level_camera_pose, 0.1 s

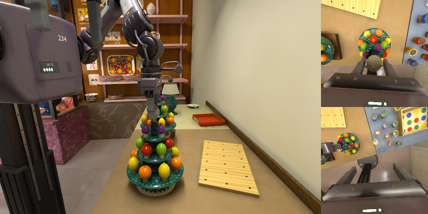R -145 -62 295, 0 100 0, -24 0 -97, 110. L -28 154 523, 0 100 0, -16 0 -99, 51. Base. Camera 1290, -1 25 97, 100 2 0
R464484324500600500476500403110 L493539381500600500484500401051 B500500500

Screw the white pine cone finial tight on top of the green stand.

L493539381500600500489500401051
